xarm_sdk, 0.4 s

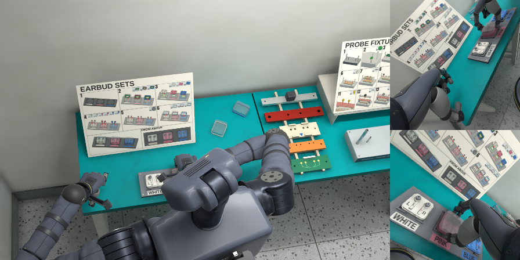R 381 -88 46, -2 0 -100, 98 -21 -2, 46, tips 15 15 124, 24 76 125, 6 76 125, -10 43 56, -22 41 51. L 400 215 78, 0 0 -100, -74 67 0, 32, tips 16 -14 108, 16 -79 109, 6 -43 74, -10 -40 66, -21 -39 60. Base. Camera -299 273 1659, 44 -26 -86, -39 -92 7
right.set_servo_cartesian([381.1, -87.9, 45.7, -178.8, 0.2, 78.0])
right.set_gripper_position(409)
right.move_thumb(15.1, 14.9, 124.4)
right.move_index(23.7, 76.0, 125.0)
right.move_middle(6.1, 76.0, 125.0)
right.move_ring(-9.7, 43.0, 55.6)
right.move_little(-21.9, 41.3, 50.8)
left.set_servo_cartesian([399.8, 215.3, 77.7, -179.8, -0.1, -132.4])
left.set_gripper_position(284)
left.move_thumb(15.8, -14.4, 108.1)
left.move_index(15.5, -79.5, 108.9)
left.move_middle(6.4, -43.4, 74.2)
left.move_ring(-10.1, -40.3, 66.0)
left.move_little(-21.4, -39.1, 59.6)
base.move(0.0, 0.0, 0.0)

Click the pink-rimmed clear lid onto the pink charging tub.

right.set_servo_cartesian([381.2, -87.8, 40.6, -178.8, 0.2, 78.0])
right.set_gripper_position(276)
right.move_thumb(16.0, 29.8, 122.4)
right.move_index(22.7, 68.0, 124.0)
right.move_middle(6.1, 68.9, 122.9)
right.move_ring(-9.8, 42.4, 55.7)
right.move_little(-21.6, 41.4, 50.8)
left.set_servo_cartesian([399.8, 215.2, 77.4, -179.8, -0.2, -132.4])
left.set_gripper_position(280)
left.move_thumb(15.7, -14.2, 108.2)
left.move_index(15.7, -79.1, 108.5)
left.move_middle(6.4, -43.4, 74.3)
left.move_ring(-10.2, -40.3, 66.1)
left.move_little(-21.2, -39.3, 59.2)
